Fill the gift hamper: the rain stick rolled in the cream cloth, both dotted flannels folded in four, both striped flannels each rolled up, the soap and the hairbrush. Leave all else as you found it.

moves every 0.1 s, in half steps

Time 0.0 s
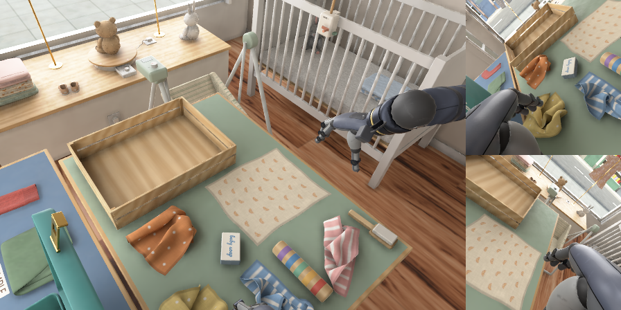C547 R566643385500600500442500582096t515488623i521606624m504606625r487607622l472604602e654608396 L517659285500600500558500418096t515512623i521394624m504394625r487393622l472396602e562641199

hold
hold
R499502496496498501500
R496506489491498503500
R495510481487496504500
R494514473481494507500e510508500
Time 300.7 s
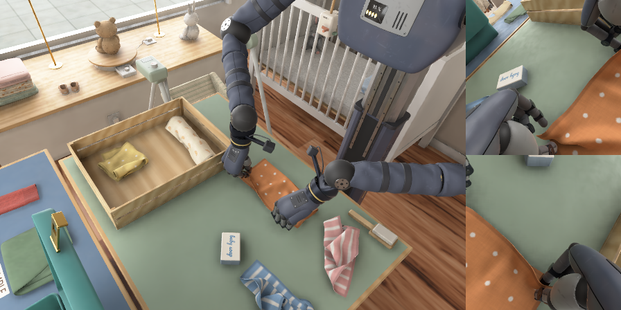C547 R515698414541585534438553443000t512541625i516552626m507545563r490543556l478542551e502618489 L541697373503599512595494529013t515473624i515433625m506456574r491460566l479461560e641634363

Li500503500
Lt500496500i500503500
Li500503500
Lt500497500i500503500
Lt500497500i500503500
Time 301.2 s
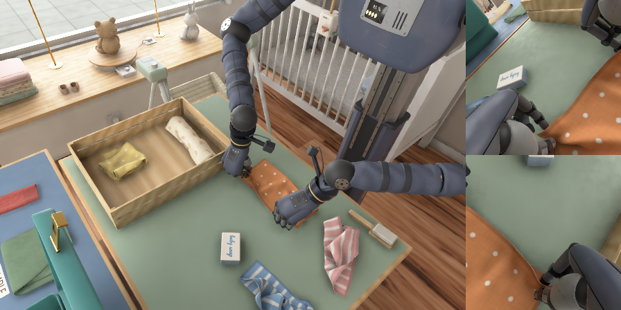C547 R515698414541585534438553443000t512541625i516552626m507545563r490543556l478542551e502618489 L541697373503599512595494529003t515466624i516438625m506456574r491460566l479461560e641634363

Lt500496500i500503500
Li500504500
Lt499496500i500504500
Lt500496500i501504500
Lt500496500i501504500
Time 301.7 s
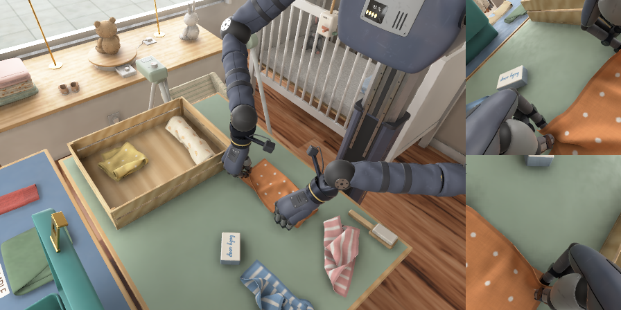C547 R515698414541585534438553443000t512541625i516552626m507545563r490543556l478542551e502618489 L541697373503599512595494529000t515460624i516444625m506456574r491460566l479461560e641634363

Lt500496500i500504500
Lt500495500i500504500
Lt500494500i501505500
Lt500493499i501506499
Li501508498
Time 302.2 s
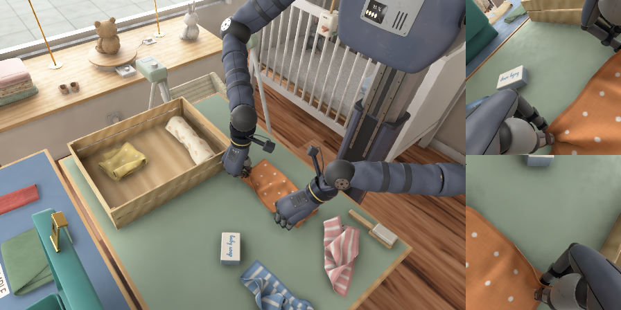C547 R515698414541585534438553443000t512541625i516552626m507545563r490543556l478542551e502618489 L541697373503599512595494529000t515459626i516445627m506456574r491460566l479461560e641634363

Lt500493498
Lt501484495i503516495m500500498r500500498l500500498
Lt502477492i504521492m500500497r500500497
Lt502476492i504522491m500500497l501500497
Lm500500497r499500497
Lt502477491m500500497r499500497l501499497
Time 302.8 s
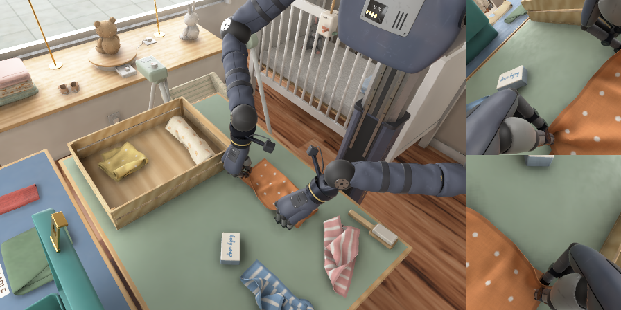C547 R515698414541585534438553443000t512541625i516552626m507545563r490543556l478542551e502618489 L541697373503599512595494529000t515459626i516447626m506456571r490460563l479461557e641634363

Lm500500497r500500497
Lm500500497r500500497l500500498
Li504521491m500500497r500499497l500500498
Lm500500497l500500498
Lm500500497r500499498l500499498
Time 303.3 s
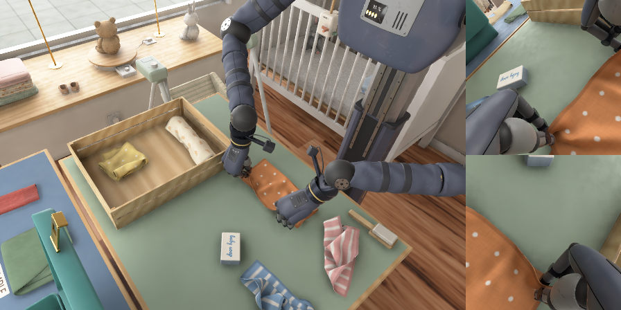C547 R515698414541585534438553443000t512541625i516552626m507545563r490543556l478542551e502618489 L541697373503599512595494529000t516460626i516447626m506456566r490459558l479460553e641634363

Lr500499498
Lm500499498l500499499
Lr500499499l500499499
Lr499499499
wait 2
R504494503498500502500 L506494503502498498500
R507486505495500505500 L513486506504494499500
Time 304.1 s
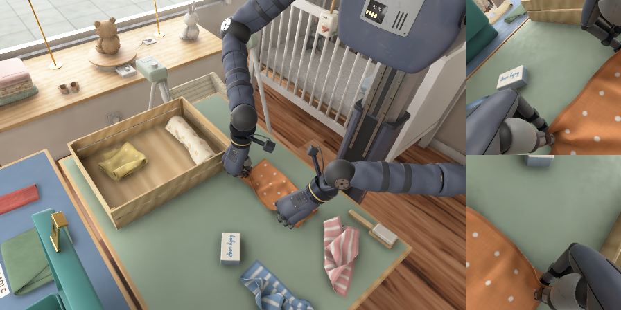C547 R515698414540585534437552442000t512541625i516552626m507545563r490543556l478542551e502618489 L541697373503599512595493529000t516460626i516447626m506455563r489457556l478458551e642634363

R511478508493500507500 L523480510504490499500
R514474512492500509500 L528474515504490499500e526496500
R518470515492500511500 L534470518504492499500
R521470518492500511500 L537470520
R525470520492500509500e497490530 L539468523500498500500
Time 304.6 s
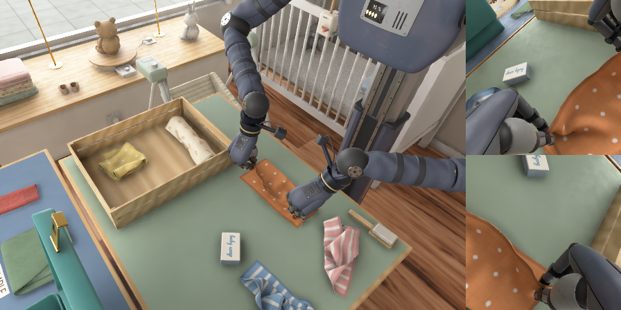C547 R519691417533590527433543439000t512541625i516552626m507545563r490543556l478542551e502617496 L549690377503599516593491536000t516460626i516447626m506455563r489457556l478458551e649633364

R527472523493500507500 L540470525498500502500
R530474525495500507500 L542474527497500504500
R532478526495500507500 L544478528497500504500
R531480523492500509500 L544484528
R528486525492500509500 L544490528
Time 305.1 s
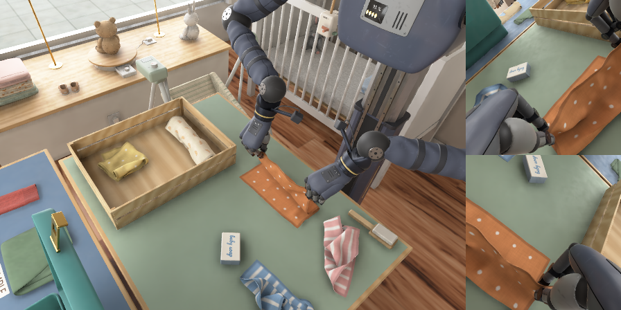C547 R526684423526594521430533436000t512541625i516552626m507545563r490543556l478542551e503616504 L560683384501599514593494536000t515460626i516447626m506455563r489457556l478458551e661631367

R529490523492500509500 L540494527
R525492520492500509500 L537498524
R520496515495500507500 L529500519
R514498510497500506500 L520500515
L511500508
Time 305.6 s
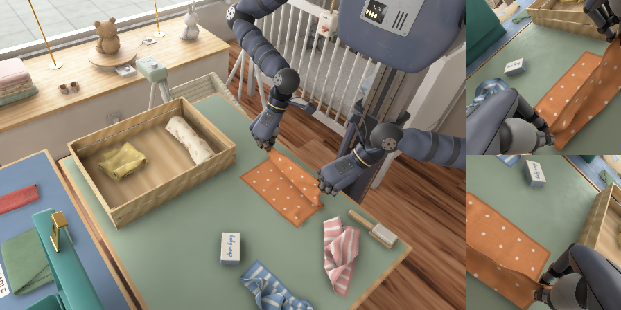C547 R532683428519597516428525435000t512541625i516552626m507545563r490543556l478542551e506616509 L569682390501599514593494536000t515460626i516447626m506455563r489457556l478458551e669629370

hold
R500500500
hold
hold
R496500497 L495500495502500498500
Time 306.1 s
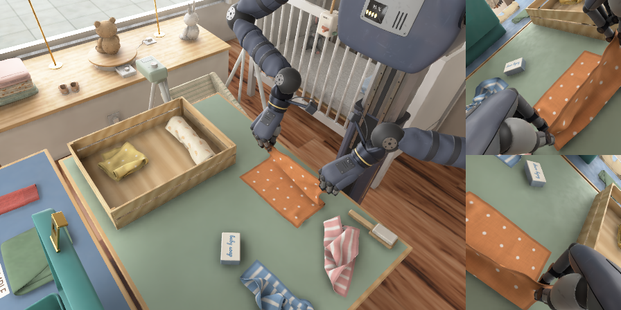C547 R532683428519597516428524435000t512541625i516552626m507545563r490543556l478542551e507616510 L569682390501599515593494536000t516460626i516447626m506455563r489457556l478458551e669628370

R489500492500500498500 L488500488505500495500
R482502487503500496500 L479502480506500491500
R477504482505500495500 L472506475508500489500
R475506480505500493500e484494477 L468508470512500488500
R471508477506500491500 L467510468512500486500
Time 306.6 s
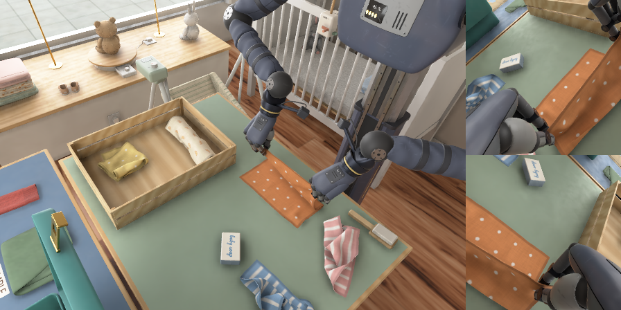C547 R528683425523596518429529436000t512541625i516552626m507545563r490543556l478542551e504616506 L564683386509597521592484535000t516460626i516447626m506455563r489457556l478458551e661630365

R470514475508500491500 L466516470513500484500
R468520474508500491500 L466520472515500482500
R468524474508500489500 L468524472515500482500
R468528474510500489500 L470528473513500482500
R472530475510500489500 L471532477513500484500
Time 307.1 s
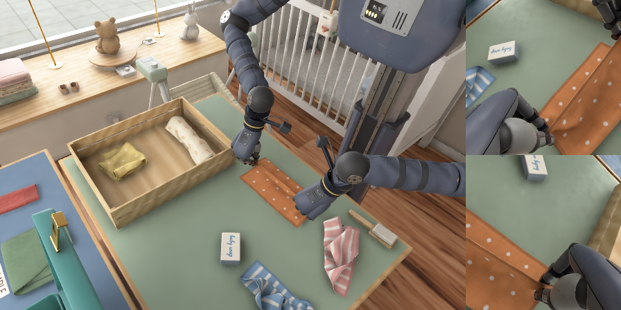C547 R519690417532591527433542439000t512541625i516552626m507545563r490543556l478542551e502616498 L555690378525590534588463532000t515460626i516448626m506455563r489457556l478458551e646632360

R475532480510500489500 L473532477513500484500
R479532482508500489500 L477532480512500486500
R482532485508500489500 L482530485510500487500
R486526490507500493500 L487524490508500491500
R491518492505500495500 L493518493505500495500
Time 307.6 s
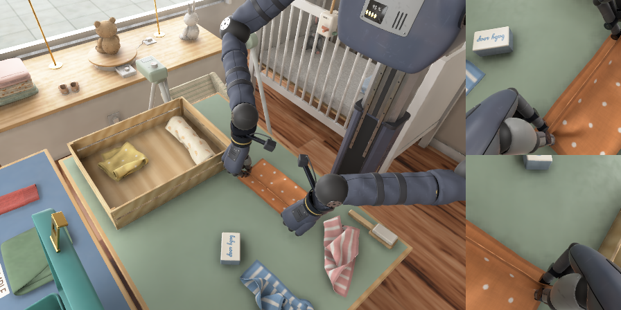C547 R515697414540585533437552442000t512541625i516552626m507545563r490543556l478542551e502618489 L550697374535583543583451527000t515460626i516448626m506455563r489457556l478458551e634632359

R496508497 L496510497
hold
hold
hold
hold
Ri504479491
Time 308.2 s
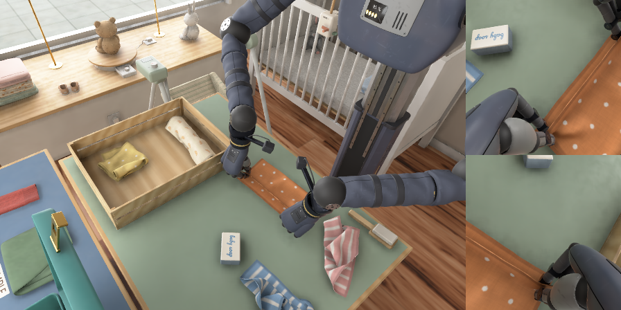C547 R514698413541585534438553442000t512541625i516552626m507545563r490543556l478542551e502618488 L550698374535583543583451527000t515460626i516448626m506455563r489457556l478458551e632632359

Rt504513495i503487495m500500503r500499502l500499501 Lt501484494i502512495m500500502r500501502l500501501
Rt503499498i500502498m500499506r500499504l501499503 Lt500499498i500498499m500501507r501502506l501503503
Rt502489499i498512499m500499510r500497507l501498507 Lt500510498i499487500m500501507l501502507
Rt502487499i497514499m500499508r500498507l500499505 Lt500512498i499486499m500500506
Ri497512500m500500502r500499505 Lt500512499m500499504r500500502l500500504
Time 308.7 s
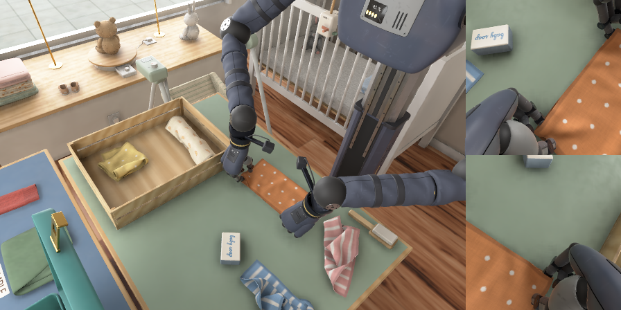C547 R514698413541585534438553442005t515533624i516561625m507543572r490540563l479540557e502618488 L550698374535583543583451527005t515467624i516438625m506456570r490459562l479461557e633632359

Rt500495500i499504500m500500502l500500502 Lt499505500i499496500m500500502r500500502
Ri500500501r500500502 Lm500500502l500500502
Rt500500501 Lr500500502
Rl500500501 Lt500499500r500500502
Rt500501500 Li500501500m500500501
Lr500500501
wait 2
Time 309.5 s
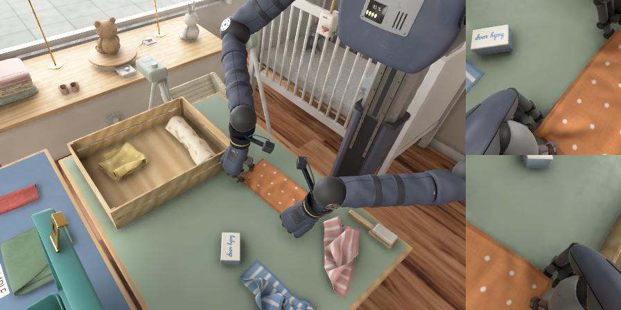C547 R514698413541585534438553442011t515528624i515565626m507543574r490540566l478540559e502618488 L550698374535583543583451527011t515472624i515435625m507456574r490460565l478461560e633632359

R496500497 L497500495
R493498495 L493498493
R489496490i499501499 L489494490
R486492486i500501500 L486492488
R487484482 L483484483
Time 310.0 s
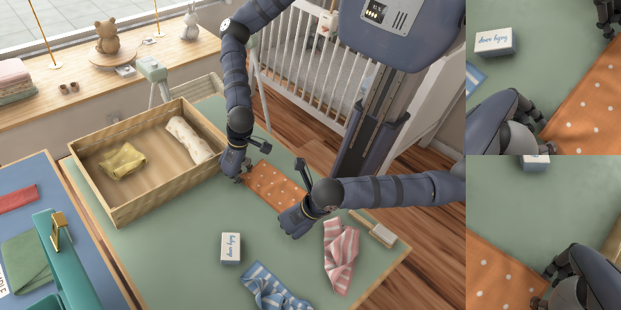C547 R512697411541585534438553442011t515528624i515565625m507543574r490540566l478540559e502618486 L548697372535583543583451527011t515472624i515435625m507456574r490460566l478461560e631632358

R487478482 L483478483
R491474482 L484474485
R496472485 L489472490e490490484
R504472490497500504500 L496472497500506502500
R507472495493500507500e490490509 L502474500499512506500
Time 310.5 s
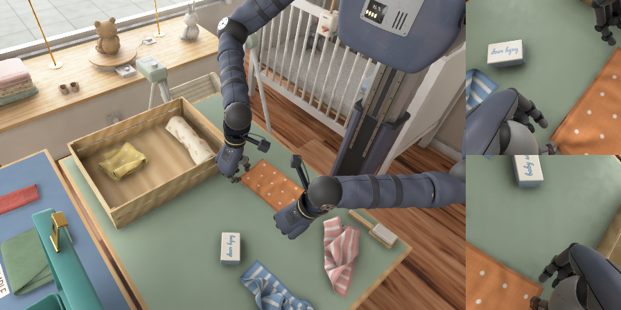C547 R511690407540586533437552442011t515528624i515566626m507543574r490540566l478540559e500616484 L545691369536583543583451526011t515472624i515435625m507456574r490460566l478461560e628630355

R510474500490500511500 L503474505496518510500
R512476502488498514500 L503476507496524513500
R515478505485498518500 L505478507495530515500
R517478505483498519500 L507480507497534516500
R517482507483500519500 L507484507497534516500
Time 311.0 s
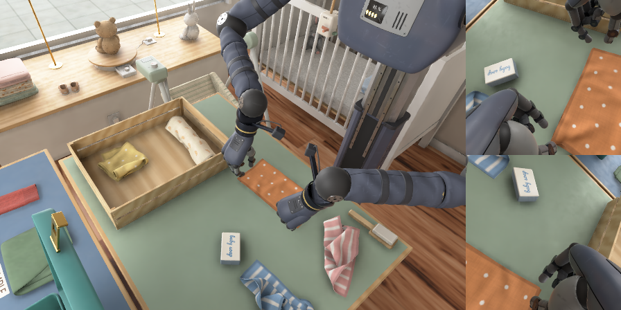C547 R513685407529593524432537437011t515528624i515566626m507543574r490540566l478540559e499615490 L546685369534588533592461509011t515472624i515435625m507456574r490460566l478461560e632628351

R517486505483500519500 L507488507495532517500
R519490505485498518500 L507492509495528515500
R521492506485498516500 L509496508496526513500
R521494508486500514500 L509496510498526514500
R523496508488500514500 L509496510498526514500
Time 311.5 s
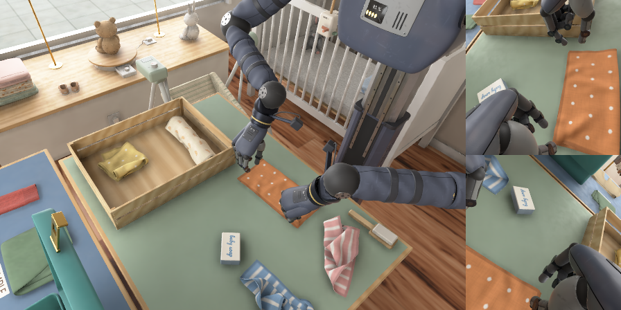C547 R517682408513599509429516432011t515528624i515566626m507543574r490540566l478540559e503617497 L547683371529594520595474485011t515472624i515435625m507456574r490460566l478461560e636626349

R527496509487498516500 L511498510496526513500
R531496509487498516500 L510498512496524513500
R531496511485500516500e517510517 L512498514498526514500
R533496511485500516500 L512498514498526514500
R534496514487498516500 L514498514496526513500
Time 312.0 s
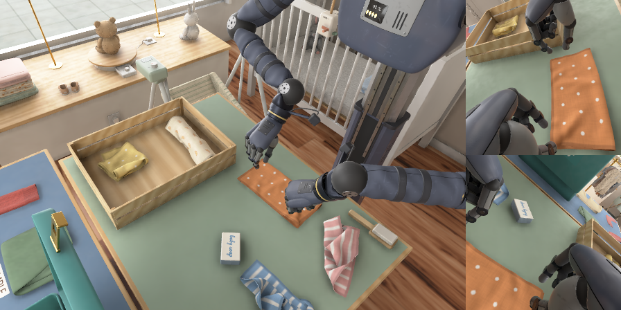C547 R525680410497600495428495431011t515528624i515566626m507543574r490540566l478540559e508620502 L550682374519598510591486461011t515472624i515435625m507456574r490460566l478461560e640625347

R536498514488498514500 L514498516496524513500
R538498514486500514500 L515498519498524514500
R540498515485500516500 L515500519498526512500
R542498515487500516500 L515500517496526513500
R542500517487498516500 L515500519496526513500
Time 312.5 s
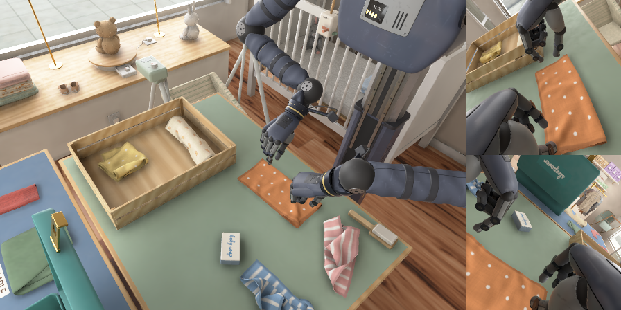C547 R534680413485598484431478431011t515528624i515566626m507543574r490540566l478540559e516625506 L553682378510599504582494443011t515472624i515435625m507456574r490460566l478461560e644623346

R540500515488498514500e525514508 L515500519496524512500
R536500514488500512500e521512506 L514500516498520510500
R529500511490500509500 L512500512499516508500
R521500509495500507500 L509500510499512506500
R513500504497500504500
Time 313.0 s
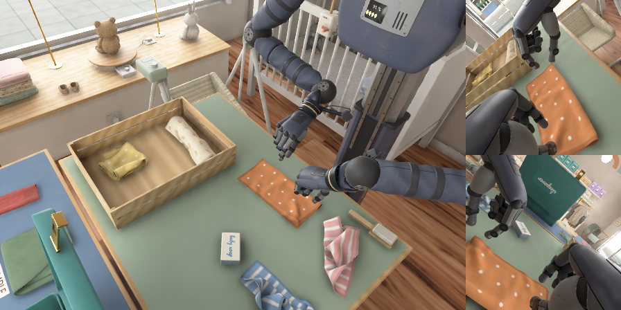C547 R543679417474593474434463434011t515528624i515566626m507543574r490540566l478540559e522628508 L556682382500600500569500428011t515472624i515435625m507456574r490460566l478461560e647622345

R504500501
L500500500500500500500
hold
hold
hold
L500504500t500509500i500491500
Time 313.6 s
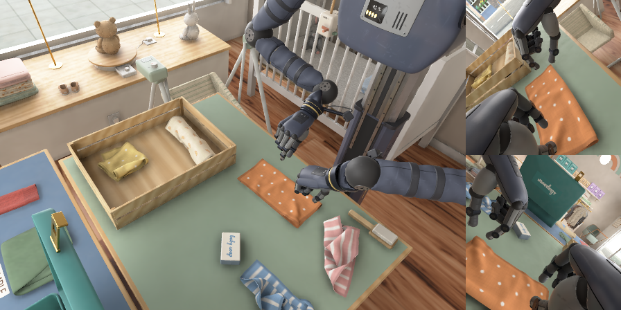C547 R544679417474593473434463434011t515528624i515566626m507543574r490540566l478540559e522628508 L556682383500600500569500427011t515472624i515435625m507456574r490460566l478461560e647622345

L500512500t500510500i500490500
L500520500
L500526500
L500530502
L502532502i500499500
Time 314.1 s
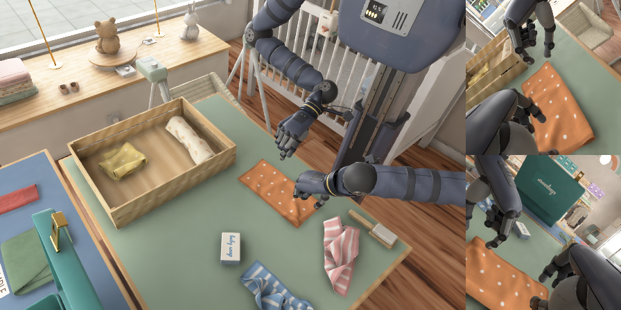C547 R543679417474593474434463434011t515528624i515566626m507543574r490540566l478540559e522628508 L556687382500600500569500427026t515481624i515425625m507456574r490460566l478461560e646623347

L500530500
L500528500
L500522500
L502516500
hold
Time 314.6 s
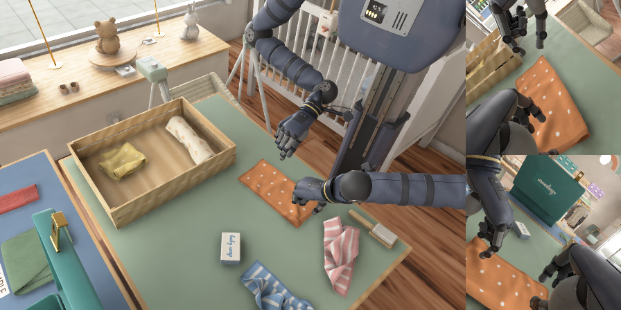C547 R543679417474593474434463434011t515528624i515566626m507543574r490540566l478540559e522628508 L557694383500600500569500427026t515482624i515425625m507456574r490460566l478461560e646625349

L500502502
hold
hold
L500506498
L500512498
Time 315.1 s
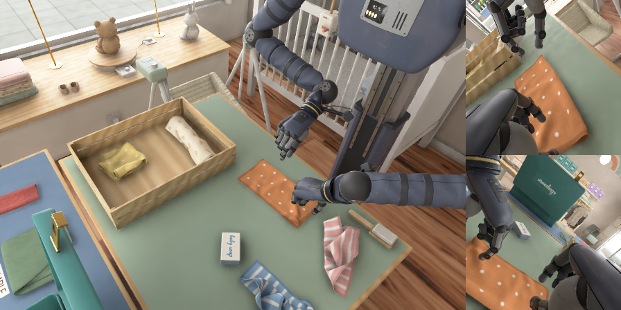C547 R543679417474593474434463434011t515528624i515566626m507543574r490540566l478540559e522628508 L557695383500600500569500427026t515482624i515425625m507456574r490460566l478461560e646625349

L500514500
L500512502
L500512500
L500512500
L500508500
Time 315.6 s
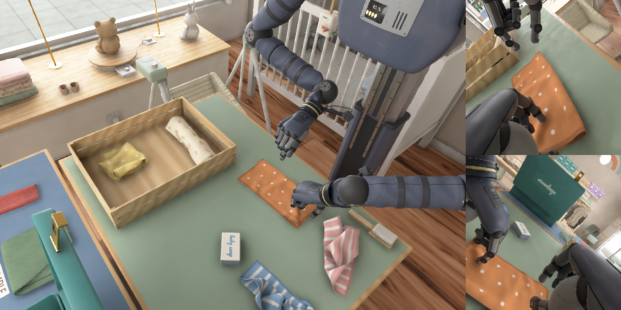C547 R544679417474593474434463434011t515528624i515566626m507543574r490540566l478540559e522628508 L556698383500600500569500427026t515482624i515425625m507456574r490460566l478461560e645626350

hold
hold
hold
L500502500
L500504500
L502506500
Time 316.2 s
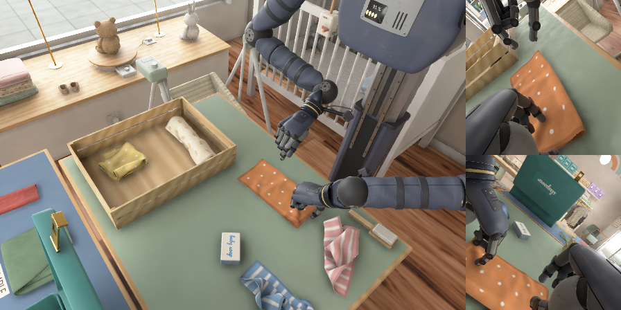C547 R544679417474593474434463434011t515528624i515566626m507543574r490540566l478540559e522628508 L556699383500600500569500427026t515482624i515425625m507456574r490460566l478461560e645626350

L500506502
L500508502
L500508500
L502510498
hold
L502508498
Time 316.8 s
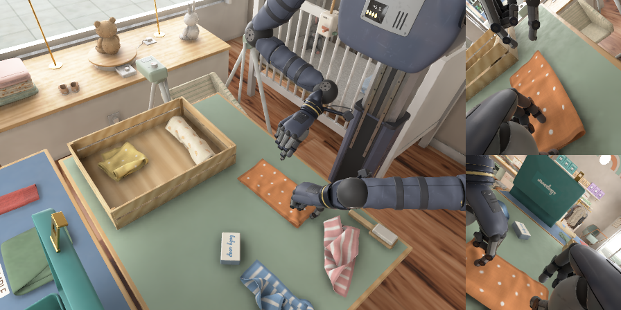C547 R544679417474593473435463434011t515528624i515566626m507543574r490540566l478540559e522628508 L556700383499600501569501427026t515482624i515426625m507456574r490460566l478461560e644626350

Lt501500500
Li500498501
R500500500
Li499497501
hold
Li499496501
Lt500495500i500504500
Li500505500
Li500506500
Lt500496500
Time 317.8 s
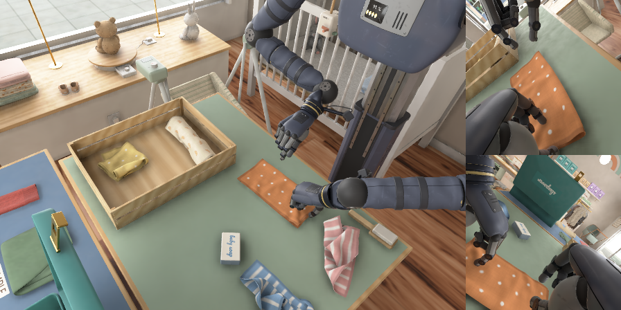C547 R544679417474593473434463434011t515528624i515566626m507543574r490540566l478540559e522628508 L556700383499600501569502427021t515478624i515428626m507456574r490460566l478461560e645626351

L503508496i500506500
Lt499496500i500507500
Lt500496500
Lt500496500i501503499
Lt500496500
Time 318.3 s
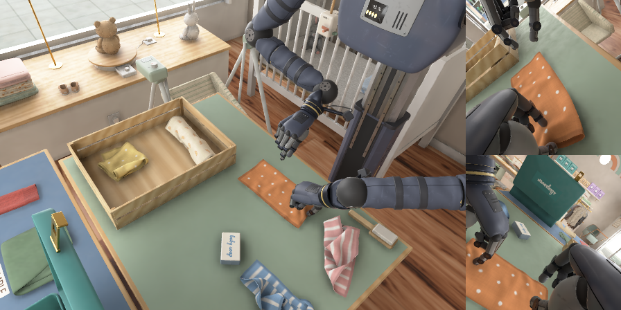C547 R544679417474593473434463434011t515528624i515566626m507543574r490540566l478540559e522628508 L556700383499600501569501427013t515472624i515432626m507456574r490460566l478461560e644627351

Lt500496500
L505510497t500496500i500501500
Lt500496500i500499500
Lt500495500
Lt500495500
L502508498t500494499i500499500
Lt500493499
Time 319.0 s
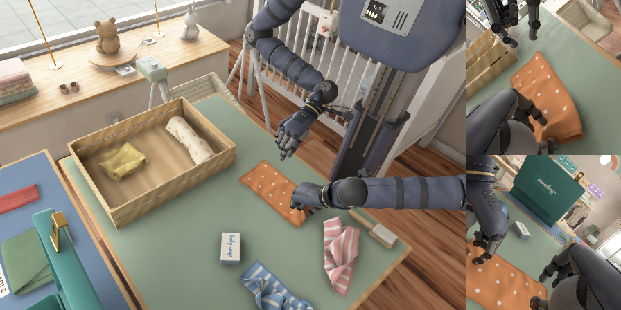C547 R544679417474593473435463434011t515528624i515566626m507543574r490540566l478540559e522628508 L556700383500600500569500427009t515467625i515430625m507456574r490460566l478461560e644626350

hold
Li500499500
Lt500496500
hold
Lt500496500i500498501
Lt500495500
hold
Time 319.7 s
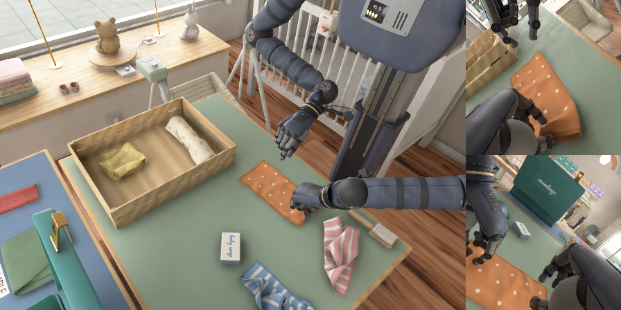C547 R544679417474593473435463434011t515528624i515566626m507543574r490540566l478540559e522628508 L556700383500600500569500427004t515461625i515430625m507456574r490460566l478461560e644626350

Lt500493499
Lt500493499
hold
Lt500497500
Lt500499499i500503500l501500499
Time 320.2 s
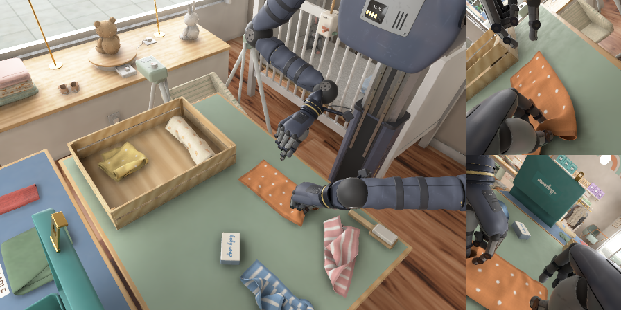C547 R544679417474593473434463434011t515528624i515566626m507543574r490540566l478540559e522628508 L556700383499600501569501427000t515455625i515431625m507456574r490460566l478461560e644626350

Lt500494497i500508499m500501498r500500498l501500498
Lt501489496i501513497m500500497r500500497l501500497
Lm500500497
L504510499m500500497r500500497l501500497
Lm500500497r499500497
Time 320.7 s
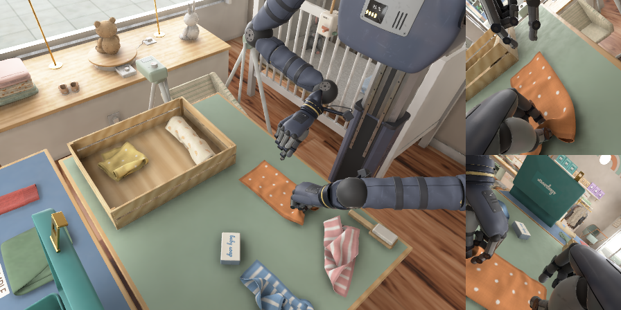C547 R544679417474593473434463434011t515528624i515566626m507543574r490540566l478540559e522628508 L556700383499600501569501427000t515451624i515435625m507456571r491460563l479461557e644627351

Lm500500497l500500498
Lm500500497r500500497l500500498
Lm500500497l500500498
Lm500500497r500499497l500499498
Lm500500497l500499498
Lm500500497
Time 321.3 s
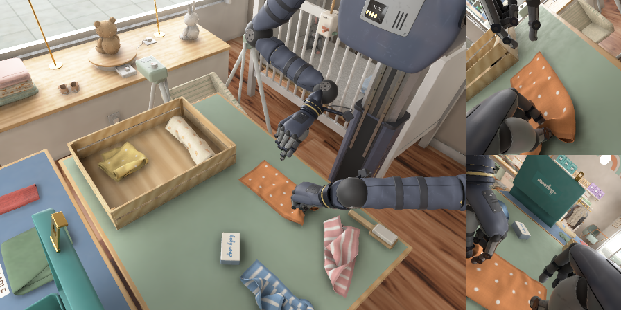C547 R544679417474593473434463434011t515528624i515566626m507543574r490540566l478540559e522628508 L556700383499600501569501427000t515451624i515435625m507456565r490459557l479460552e644627351

L503512496m500499498r500499499l500499499
Ll500499499
L505510497r500499499
Lr499499499l500499499
Lr499498499
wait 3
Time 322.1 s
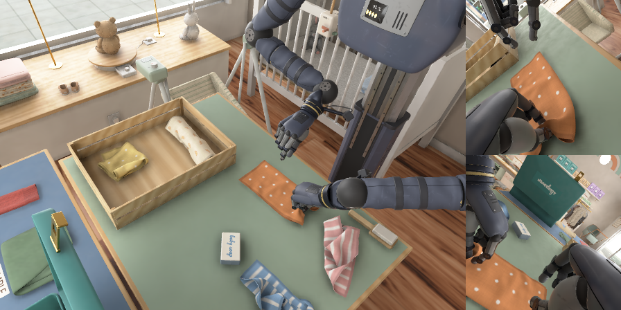C547 R544679417474593473434463434011t515528624i515566626m507543574r490540566l478540559e522628508 L556700383499600501569501427000t516451624i515435624m507455563r490457555l478458551e644627351

hold
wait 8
R503508496497500504500t500505500i500494500
R505518493495500505500
R510530487490500509500i500494500
R511538484490500511500t500504500i501494500
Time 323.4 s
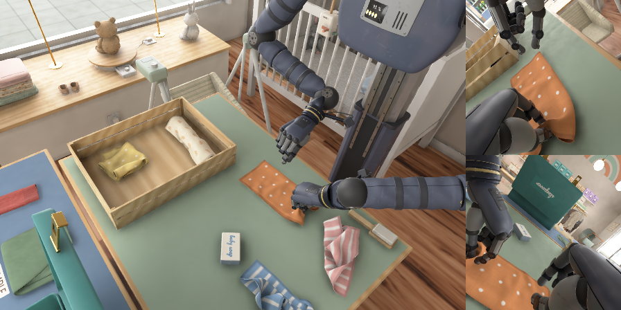C547 R544683416470591470436458436004t515533624i515560626m507543574r490540566l478540559e525630507 L556700383499600501569501427000t516451624i515435624m507455563r490457555l478458551e644627351

R513540482488498512500t500504500i501494500
R513538484488498512500t500504500i501494500
R510532487490500511500t500504500i501494499
R508522491493500507500t500504500
R505512495t500504500
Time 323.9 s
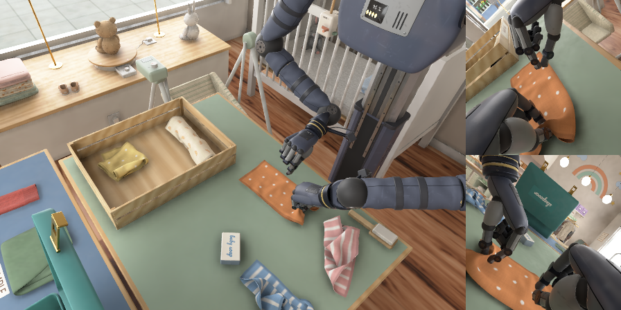C547 R547691412462584461441445440000t515539625i517552625m507543574r490540566l478540559e531634502 L556700383499600501569501427000t516451624i515435624m507455563r490457555l478458551e644627351

R500504498t500505500i500499500e497502491
Rt500504499i500496499m500500499r500500499l501500500
Rt500506498i501492498m500500497r500500497l501500498
Rt500505498i501493498
Rm500500497r500500497l500500497
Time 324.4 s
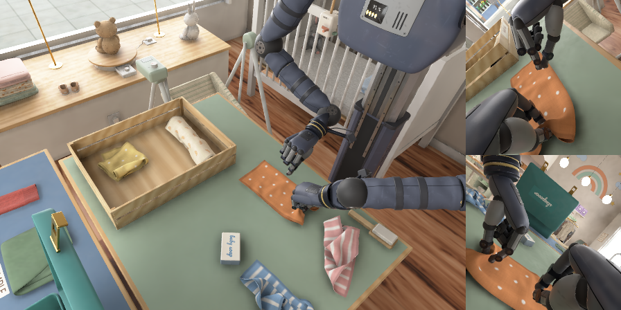C547 R547692412462584461441446440000t515540625i517550625m507543572r490540564l479540558e531634501 L556700383499600501569501427000t516451624i515435624m507455563r490457555l478458551e644627351

Ri501496499m500500497r500501498
Rm500500498
Rt501505498i501497499
hold
Rt500505498r500500499
R498502498t500504499i500499500r499500500
Rm500500501r500500501l500500501
